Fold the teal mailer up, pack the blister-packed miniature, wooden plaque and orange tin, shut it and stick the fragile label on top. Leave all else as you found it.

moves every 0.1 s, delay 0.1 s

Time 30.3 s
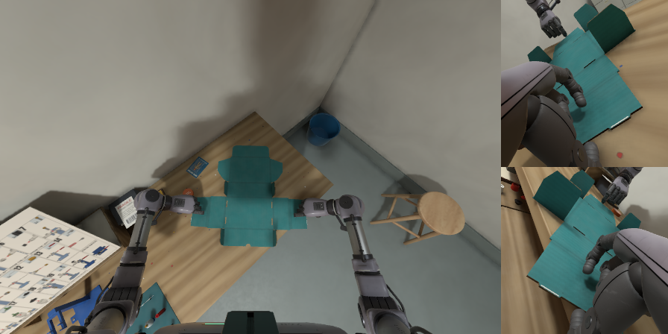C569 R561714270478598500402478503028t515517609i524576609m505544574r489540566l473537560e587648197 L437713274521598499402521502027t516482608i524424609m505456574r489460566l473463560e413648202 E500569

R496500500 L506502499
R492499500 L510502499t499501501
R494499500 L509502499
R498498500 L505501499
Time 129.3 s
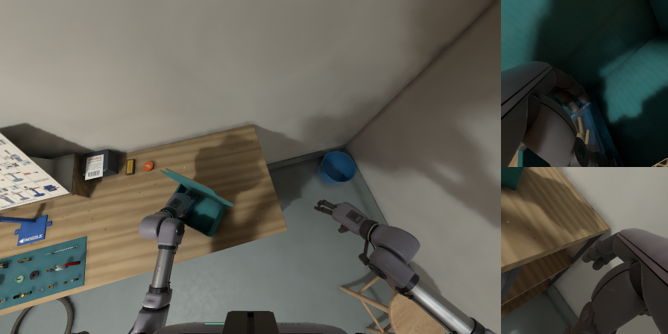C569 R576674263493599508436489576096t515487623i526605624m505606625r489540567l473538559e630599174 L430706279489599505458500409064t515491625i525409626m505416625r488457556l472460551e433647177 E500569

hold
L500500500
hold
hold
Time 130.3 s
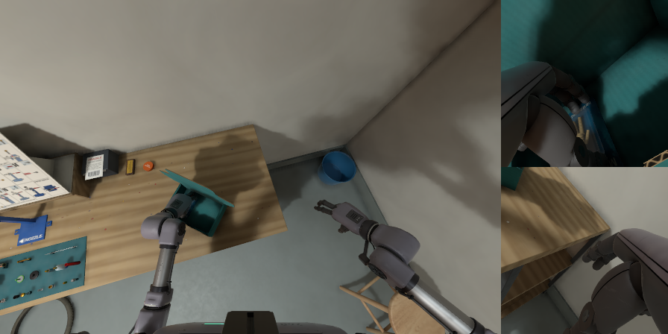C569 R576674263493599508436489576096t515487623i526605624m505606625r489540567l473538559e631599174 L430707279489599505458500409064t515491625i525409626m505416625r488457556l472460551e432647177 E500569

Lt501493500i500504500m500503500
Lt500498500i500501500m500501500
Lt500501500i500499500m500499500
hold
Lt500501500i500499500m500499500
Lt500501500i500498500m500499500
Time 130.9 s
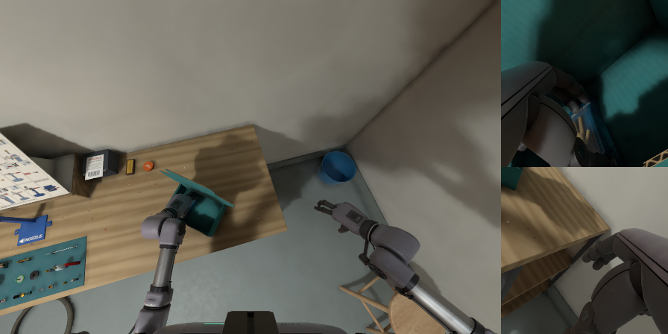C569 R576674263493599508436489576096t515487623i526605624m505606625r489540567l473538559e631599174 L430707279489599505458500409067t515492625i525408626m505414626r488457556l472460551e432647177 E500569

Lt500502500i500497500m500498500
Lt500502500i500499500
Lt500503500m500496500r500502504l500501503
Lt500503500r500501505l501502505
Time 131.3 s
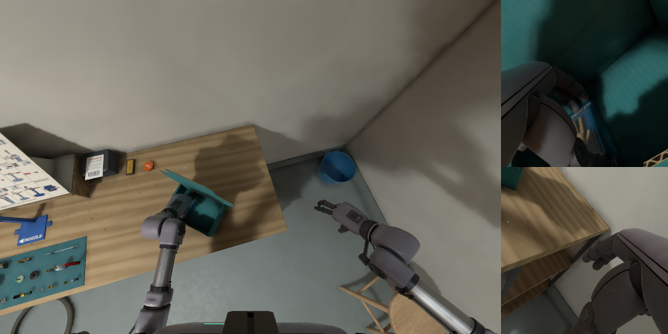C569 R576674263493599508436489576096t515487623i526605624m505606625r489540567l473538559e631599174 L430707279489599505458500409072t515495625i525407626m505411626r488458558l472460552e432647177 E500569

Li500501500r500501505l501502506
Li500502500r500501506l500501505
Li500502500l500501504
L500498500i500502500r500501504
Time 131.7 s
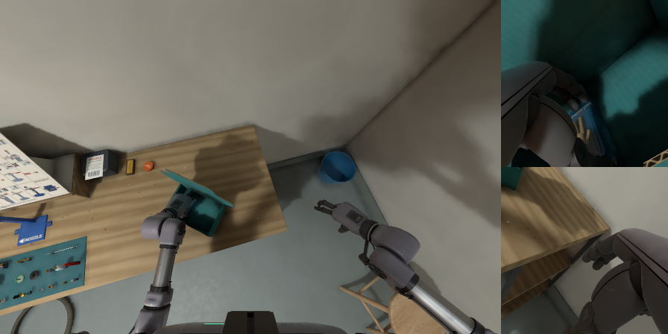C569 R576674263493599508436489576096t515487623i526605624m505606625r489540567l473538559e630599174 L430707279489599505458500409073t515497625i525408626m505410626r489460564l473462558e432647177 E500569

L500488500
L500475500
L500461500
L498452500500501500500
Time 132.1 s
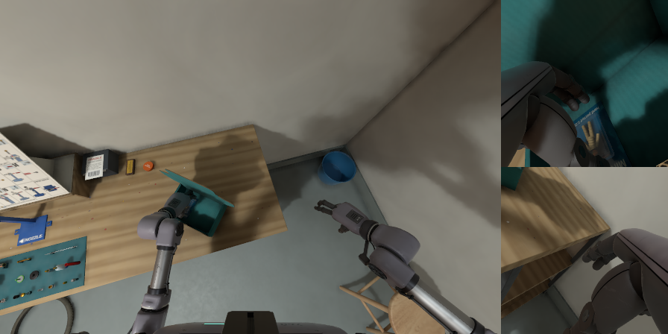C569 R576674263493599508436489576096t515487623i526605624m505606625r489540567l473538559e630599174 L430694280489599505458500409073t515497625i525409626m505409626r489460566l473463559e431646176 E500569

L487455500499506500500t500498500m500502500
L474466500498512499500t501494500i500502500m500503499r500500497l500499498
L464480500498516499500t500499500m500501500r500500501l500499500
L460493500498518498500t500497500m500502500r500500499
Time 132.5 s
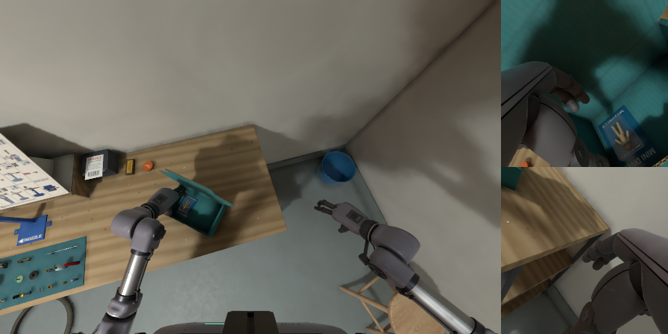C569 R576674263492599508436489576096t515487623i526605624m505606625r489540567l473538559e631599174 L421682280490599505445499416067t515493625i524411626m505412625r489460565l473462558e400635178 E500569

L459500499498519497500t500502500m500499500r500500501l500500501
L458501500498519498500t500501500m500501500
L457501500498518498500t500499500m500501500
L457500501498518498500t500494500i500502500m500504500r500500498l500500498
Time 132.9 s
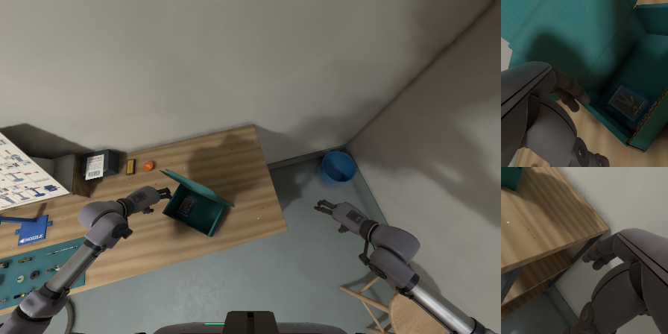C569 R576674263492599508436489576096t515487623i526605624m505606625r489540567l473538559e631599174 L401683279495600504422498437067t515494625i524411626m505412625r489460565l473462559e369605189 E500569

L456500501497519498500t500499500m500501500r500500501l500501500
L457499501497519498500t500498500i500501500m500502500r500500501
L459499500498519498500t500502500i500502500m500499500
L459499499498519498500t500501500i500501500m500501500l500500501
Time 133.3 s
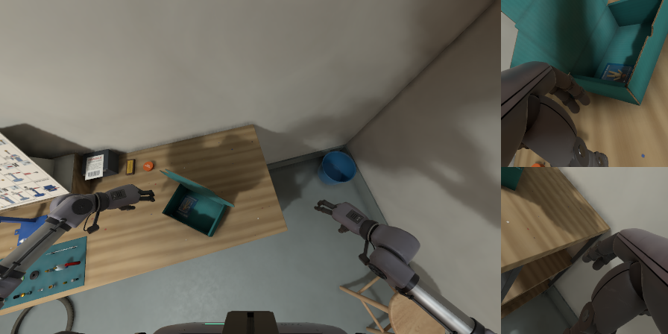C569 R576674263493599508436489576096t515487623i526605624m505606625r489540567l473538559e631599174 L383682280498600502408499461063t515492625i524413626m505414625r489460566l473463559e364596199 E500569

L459500499498519498500t500500499i500499500
L463501500498518498500t500495500i500501500m500503500r500500499l500499499
L478501500498512499500t500501500i500500499m500501500r500499500l500499500
Lt500501500i500502500m500499500r500500501
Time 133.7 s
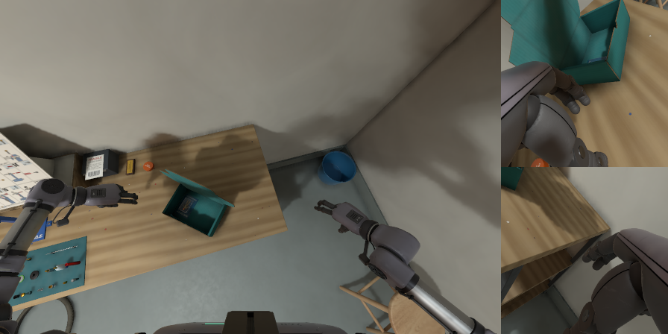C569 R576674263493599508436489576096t515487623i526605624m505606625r489540567l473538559e630599174 L371682280501600501402501480060t515490625i524414625m505416625r489460566l473462559e368606206 E500569

Lr500500501l500500501
L500501499m500499500
B501501500
B506505500
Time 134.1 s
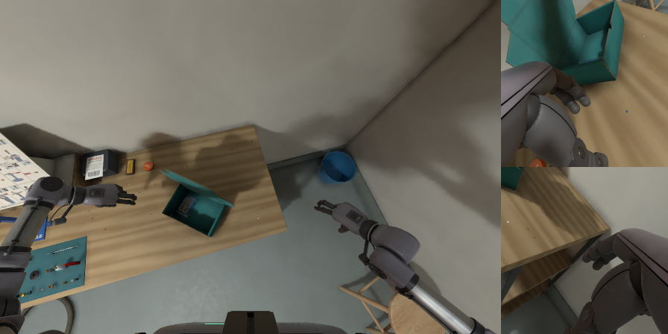C569 R576674263493599508436489576096t515487623i526605624m505606625r489540567l473538559e630599174 L370682280500600500402500481062t515492624i524415626m505415625r489460567l473462560e368607207 E500569

B516512500
B528521500
B539529500
B545533501
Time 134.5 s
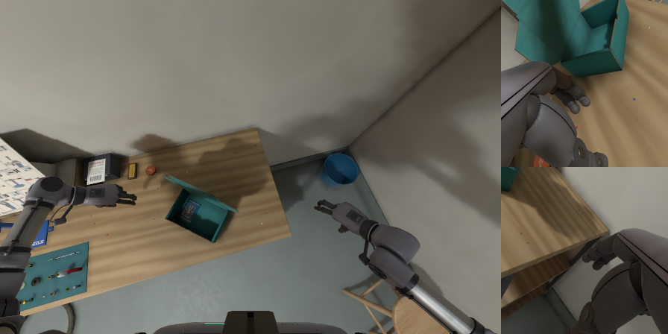C569 R571674274493599508436489576096t515487623i526605624m505606625r489540567l473538559e628598183 L365682289500600500402500480062t515492624i524415626m505415625r489460567l473462560e366606214 E500569

B549536501
B548535500
B546534500
B539529500
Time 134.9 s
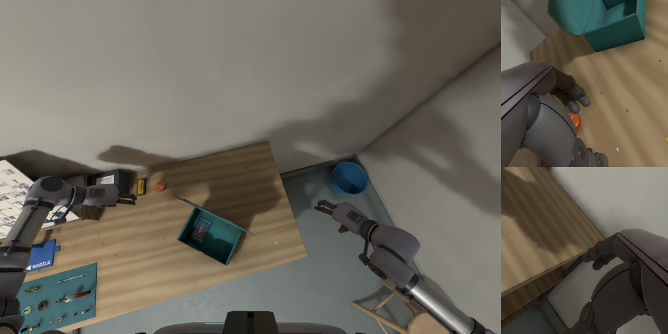C569 R571676273493599508436489576096t515487623i526605624m505606625r489540567l473538559e626600185 L366684289500600500402500480062t515492624i524415626m505415625r489460567l473462560e364608216 E500569

B530522501
B518513500
B507505500
hold
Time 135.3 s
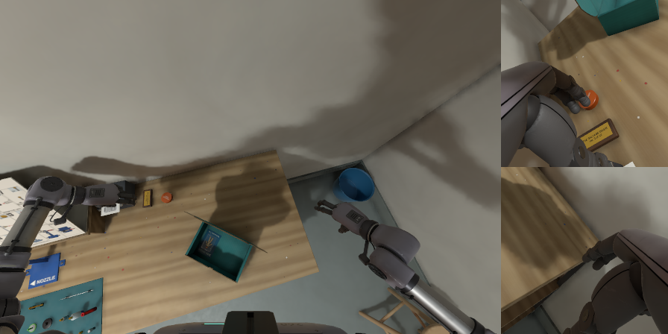C569 R570675263493599508436489576096t515487623i526605624m505606625r489540567l473538559e625600174 L364683278500600500402500480062t515492624i524415626m505415625r489460567l473462560e363608205 E500569

hold
hold
hold
hold
L499510519
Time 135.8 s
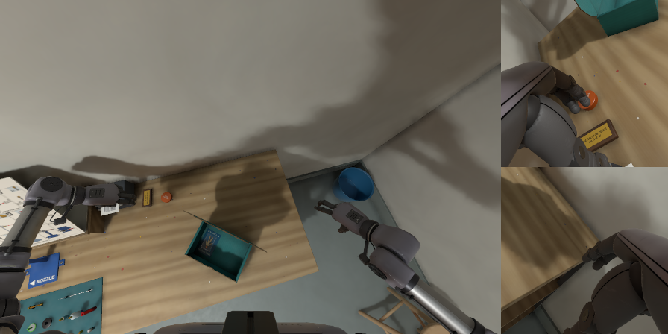C569 R570675262493599508436489576096t515487623i526605624m505606625r489540567l473538559e625600174 L365683278500600500402500480062t515492624i524415626m505415625r489460567l473462560e363607205 E500569

L499519536
L504515530
hold
hold
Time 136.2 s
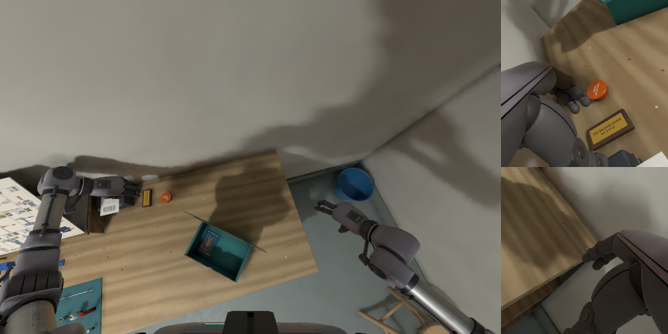C569 R571675263493599508436489576096t515487623i526605624m505606625r489540567l473538559e625600174 L365688288501600500402501480062t515492624i524415626m505415625r489460567l473462560e373620216 E500569

hold
L501500501
hold
hold
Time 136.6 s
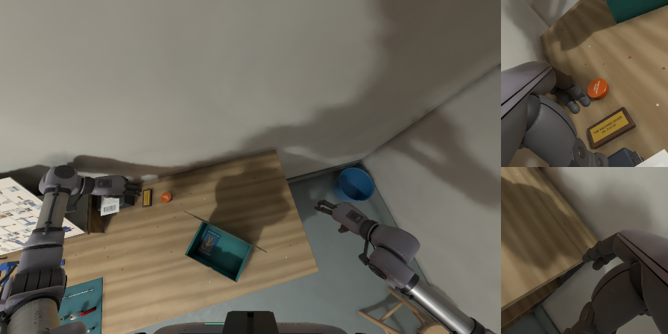C569 R570675262493599508436489576096t515487623i526605624m505606625r489540567l473538559e625600174 L365688288500600500402500480062t515492624i524415626m505415625r489460567l473462560e373620216 E500569

L501500500
hold
hold
hold
L510512501500501500500
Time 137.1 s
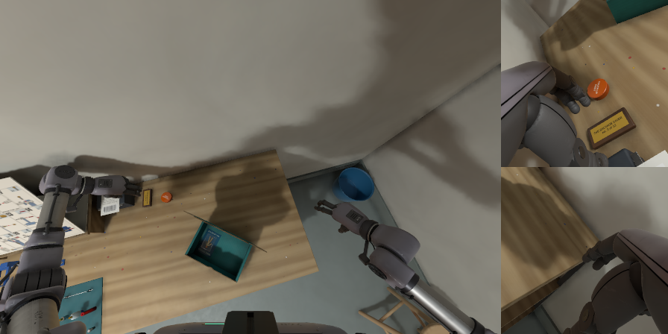C569 R570675262493599508436489576096t515487623i526605624m505606625r489540567l473538559e625600174 L365689288500600500402500480062t515492624i524415626m505415625r489460567l473462560e373620216 E500569

L520524502500502500500
L521530502500502500500
L517538499500502499500
L514548496t496491501
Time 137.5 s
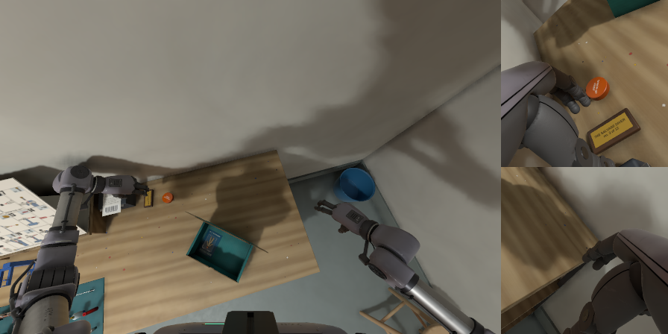C569 R571677270492599508436489576096t515487623i526605624m505606625r489540567l473538559e626602180 L371694298493600499402493483072t521501624i524415626m505415625r489460567l473462560e379627224 E500569

R505499498 L504502498500500498500t493490501i500497500m500498500
R502499499 Lt493487501
Lt495487500i500498500m500498500
Lt499498500
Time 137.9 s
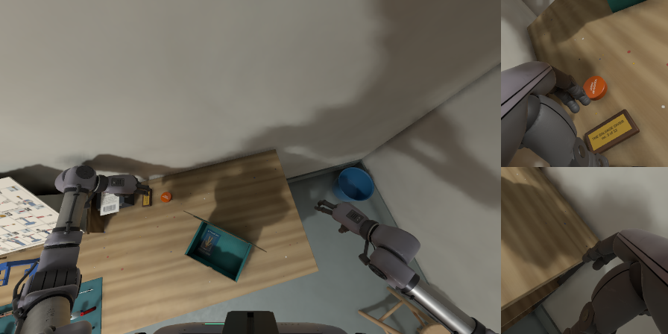C569 R570675262493599508436489576096t515487623i526605624m505606625r489540567l473538559e626599174 L370693290493600498402493482064t513491625i524412626m505413625r489460567l473462560e377625216 E500569

L499499500t501503500
L501500499501501499500t502500500i500501500m500503500
L501501499t502495500i500505500m500506500
L500501497502500499500t501490500i499508500m500510500
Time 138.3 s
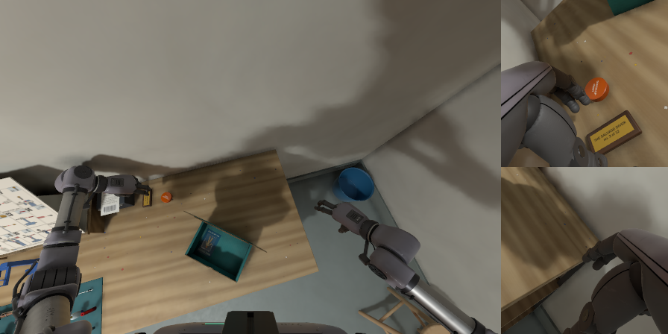C569 R570675262493599508436489576096t515487623i526605624m505606625r489540567l473538559e626599174 L370693289494600500402494483061t515490625i524414626m505415625r489460567l473462560e377625216 E500569

L501502497502500499500t500490500i499510500m500511500
L501502497t500490500i499511500m500511500
L502502498502500499500t500490500i499511500m500511500
L501502497t500491500i499508500m500505500
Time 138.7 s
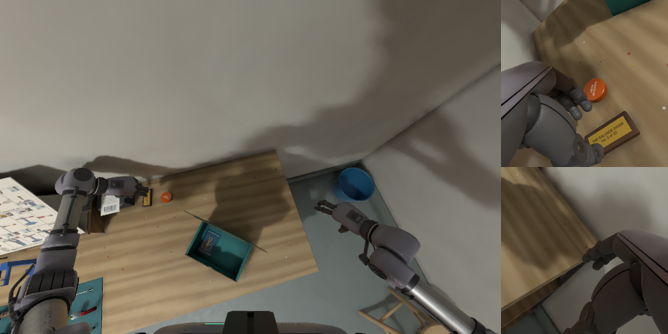C569 R570675262493599508436489576096t515487623i526605624m505606625r489540567l473538559e626599174 L371694289496600502402496482035t515478625i523427626m505429625r489460567l473462560e376624214 E500569

L500502497502500500500t500497500i499506500m500505500
L501501498502501500500i500502500m500501500
L501501497502501499500m500500499
L501502497502500499500t500502500i500498500m500497500
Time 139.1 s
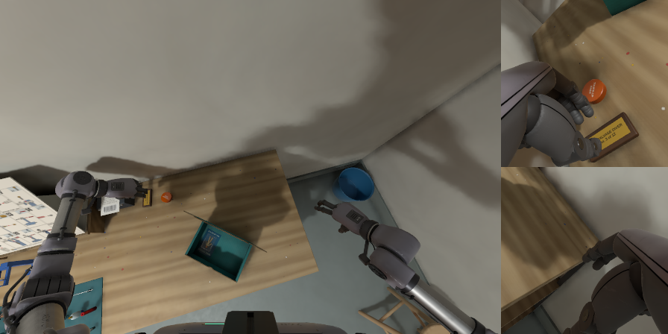C569 R570675262493599508436489576096t515487623i526605624m505606625r489540567l473538559e626599174 L371695287497600506401498483028t515475625i522432626m505432625r489460567l473462560e375623212 E500569

L501502497502500499500t500503500i500497500m500496500
L502502497t500502500i500498500m500498501
L501502497501500499500t500504499i500496499m500496500
L501503498502500499500t500501500i500499500m500499500
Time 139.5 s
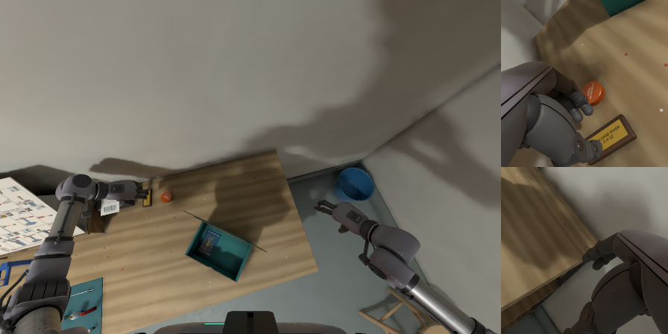C569 R570675262493599508436489576096t515487623i526605624m505606625r489540567l473538559e626599174 L372695286498600507401499483034t515477625i523429626m505429626r489460567l473462560e374623210 E500569

L501503498t500504500i500496500m500496500
L501503497502500500500t500502500i500499500m500499500
L501504497502500500500t500505500i500495500m500496500
L501505497502501499500t500501500i500499500m500499500
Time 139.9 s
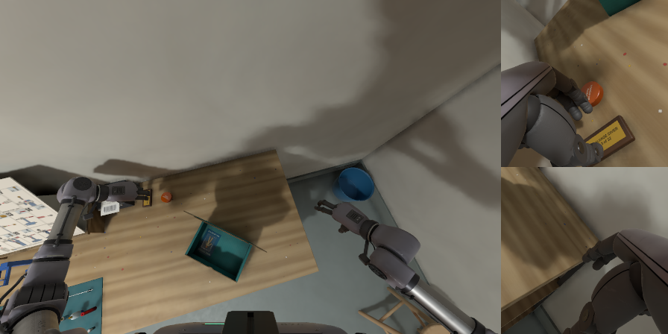C569 R570675262493599508436489576096t515487623i526605624m505606625r489540567l473538559e626599174 L372697285498599510401500483040t515481624i523426625m505426625r489460567l473462560e374622208 E500569

L502507497502501499500t500504500i500496500m500496500
L501511498t500501500i500499500m500499500
L501521498501500500500t500505500i500495500m500495500
L501525500t500507500i501494500m500494500
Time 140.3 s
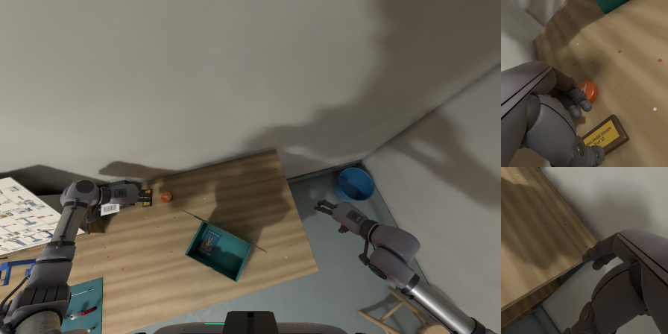C569 R570675262493599508436489576096t515487623i526605624m505606625r489540567l473538559e626599174 L373704284499599513401501484049t515485625i523421626m505421625r489460567l473462560e376625208 E500569

L501523500
L500516500500500500500
L500508500
hold
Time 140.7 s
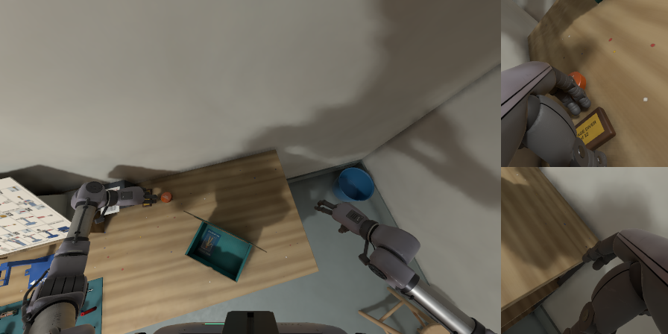C569 R570675262493599508436489576096t515487623i526605624m505606625r489540567l473538559e626599174 L373709284499599513401502484058t514490625i524417625m505417625r489460567l473462560e380629211 E500569

hold
Lt501496500i500503500m500503500
Lt501493500i500505500m500505500
Lm500505500
Lt500495500i500505500m500505500
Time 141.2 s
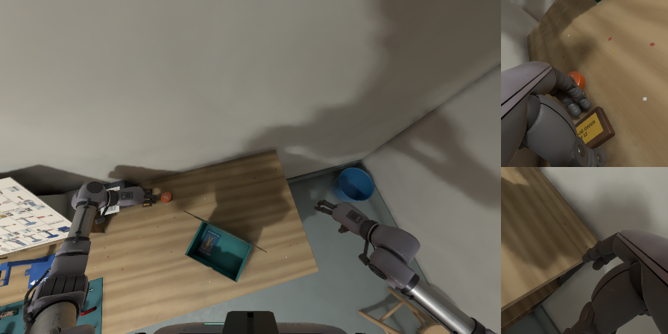C569 R570675262493599508436489576096t515487623i526605624m505606625r489540567l473538559e626599174 L373709284499599513401501484048t515484625i523421625m505421625r489460567l473462560e380629211 E500569

Lt500496500i500505500m500505500
Lt500496500i500505500m500505500
Lt500496500i499505500m500505500
Lt500496500i499505500m500505500
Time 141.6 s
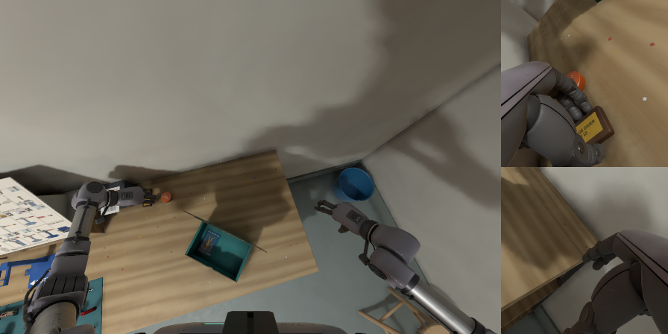C569 R570675262493599508436489576096t515487623i526605624m505606625r489540567l473538559e626599174 L373709284499599513401501484039t515480625i523427626m505427626r489460567l473462560e380629211 E500569

Lt500501500i500503500m500505500
Lt500495499m500502499r500500499l500500499
Lt501489498i500504499m500503498r500500497l500500497
Lt501483496i500506498m500505497
L500498500m500506498r500500497
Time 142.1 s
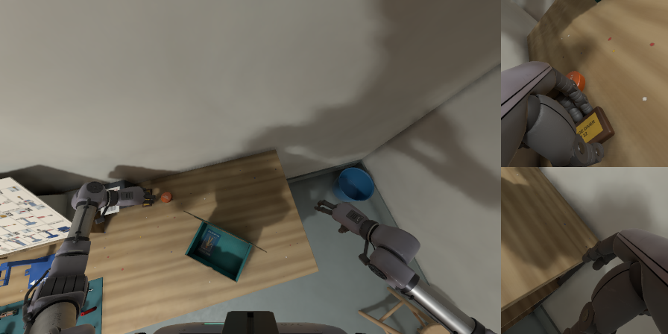C569 R570675262493599508436489576096t515487623i526605624m505606625r489540567l473538559e626599174 L373709284499599513401501484036t515479624i523428625m505429625r489460564l473462557e380629211 E500569

L500493500t501485497i499508498m500508498r500500497l500500498
L499486500r500500497l500500498
L499477500r500500497l500500498
L499470500r500500497l500500498
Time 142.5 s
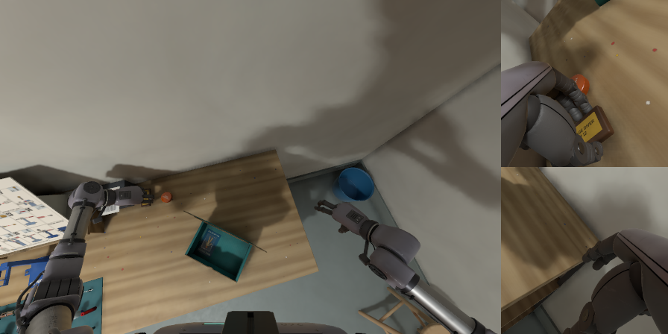C569 R570675262493599508436489576096t515487623i526605624m505606625r489540567l473538559e626599174 L373702284499599513401501484035t515479624i523428625m505429625r489460560l473462555e377626209 E500569

L499466500
L499465500r500499497l500499498
L500464500
L500468500
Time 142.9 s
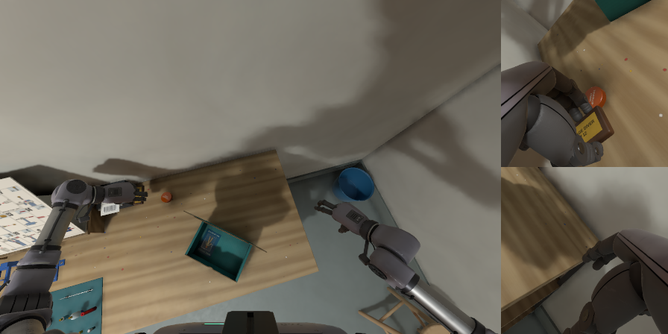C569 R570675262492599508436489576096t515487623i526605624m505606625r489540567l473538559e626599174 L373687284499599513401501484035t515479624i523429625m505429625r488459557l473461553e367614204 E500569

L500483500r500499499l500499498
hold
hold
hold
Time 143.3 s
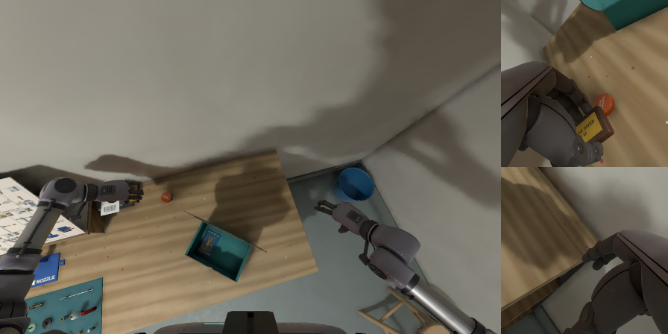C569 R570675262493599508436489576096t515487623i526605624m505606625r489540567l473538559e626599174 L373684284499599513401501484035t515479624i523429625m505429625r488458556l472460551e365610203 E500569

hold
hold
L499500500
hold
hold
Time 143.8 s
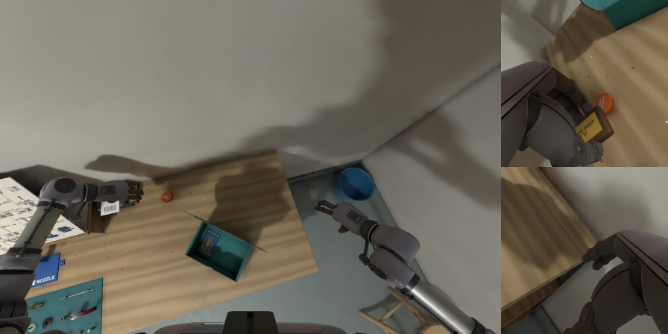C569 R570675262493599508436489576096t515487623i526605624m505606625r489540567l473538559e626599174 L373684284499599513401501484035t515479624i523429625m505429625r488458556l472460551e365610203 E500569

hold
B499498500
B493492500
B484482500
B475471500
B468462500
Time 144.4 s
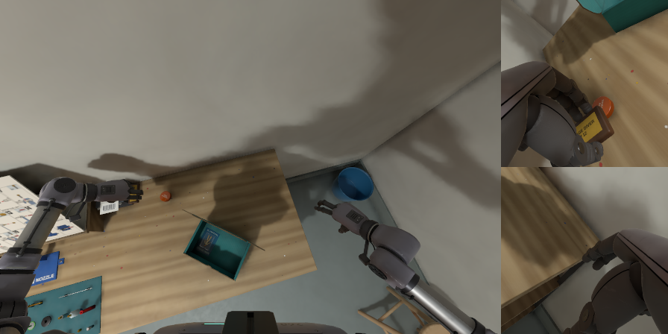C569 R575675258493599508436489576096t515487623i526605624m505606625r489540567l473538559e630599170 L377684280499599513401501484035t515479624i523429625m505429625r488458556l472460551e370610199 E500569

B463457500
B460454500
B460454500
B462456500
